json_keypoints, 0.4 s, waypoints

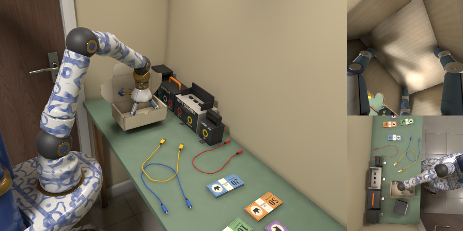R 499 13 60, -1 0 -100, 99 17 -1, 138, tips 0 -77 147, 66 38 147, -67 39 147. Base. Camera -314 -730 745, 70 49 -52, 60 -80 6
{"arm": {"points": [499.7, 13.4, 179.8, 420.9, -0.2, 60.5, 576.6, 26.0, 59.1], "thumb": [0.0, -76.7, 146.8], "index": [66.4, 37.8, 147.3], "middle": [-67.1, 39.3, 146.7]}, "base": [0.0, 0.0, 0.000]}

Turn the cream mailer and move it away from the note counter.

{"arm": {"points": [482.8, 11.2, 179.8, 407.8, -22.1, 60.5, 556.3, 42.9, 59.1], "thumb": [0.0, -80.5, 146.1], "index": [73.4, 43.8, 143.3], "middle": [-68.1, 38.6, 145.9]}, "base": [0.0, -0.2, 0.000]}
